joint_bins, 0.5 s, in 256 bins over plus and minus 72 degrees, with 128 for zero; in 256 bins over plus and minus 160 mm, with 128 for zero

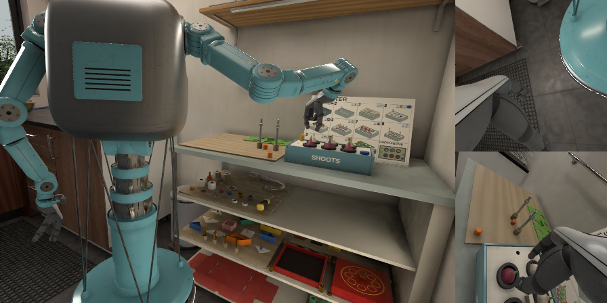R joints -42 36 92 75 89 -100 -79, 43 -674 903, 0 0 -100, 98 21 0, 26, tips 15 18 125, 15 75 125, 7 43 74. L joints -17 27 -38 58 -10 -25 49, 28 340 444, -54 17 -83, -84 -1 54, 96, tips 15 12 123, 21 -106 124, 4 -106 125. Torso joints 294. Base. Camera -840 -263 1007, 97 -10 -23, -9 -100 4

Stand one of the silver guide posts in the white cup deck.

128 128 128 128 128 128 128 108 128 119 129 131 138 130 127 131 145 128 128 128 128 128 128 128 255 128 128 128 128 128 128 128 128 128 128 128 128 128
